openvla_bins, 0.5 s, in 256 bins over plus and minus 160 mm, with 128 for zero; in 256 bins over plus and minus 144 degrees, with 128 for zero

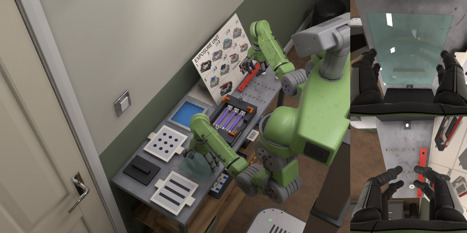R 398 -226 2020, 7 64 76, -82 -39 41, 23, tips 19 -20 146, 18 20 146, -18 19 147, -18 -19 146. L 117 194 1838, 7 65 76, -82 -39 41, 126, tips 18 76 146, 18 -75 146, -18 -75 146, -18 76 145. Base. Camera 1562, -7 -64 -76

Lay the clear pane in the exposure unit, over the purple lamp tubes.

128 128 128 128 128 128 47 128 128 128 128 128 128 128 128 128 128 128 128 135 73 91 128 128 128 242 128 128 128 128 128 128 128 128 128 128 128 128 128 128 128
